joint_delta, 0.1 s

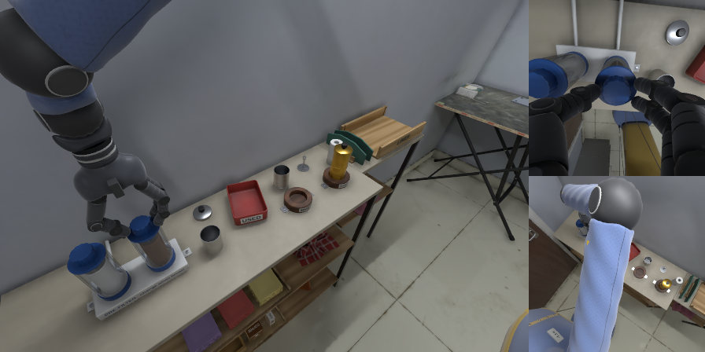R joints 120 -7 -131 90 -46 31 -76, 754 189 199, -1 0 -100, -11 -99 1, 46, tips 0 -35 176, 15 34 178, -15 33 178. Torso joints 784. Base. Camera 332 200 620, 55 -50 -68, -68 -73 -1

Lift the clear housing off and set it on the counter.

R474519542495442476737499t500500500i500500500m500500500 B500500500
